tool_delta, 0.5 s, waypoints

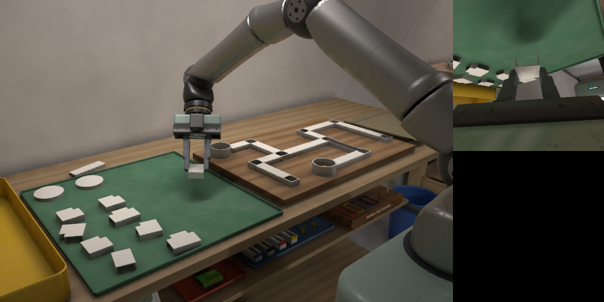R -67 391 896, 0 77 -63, 100 1 1, 34. Camera 477, 0 37 93, 100 -1 0

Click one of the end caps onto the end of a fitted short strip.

R523676483461499454491
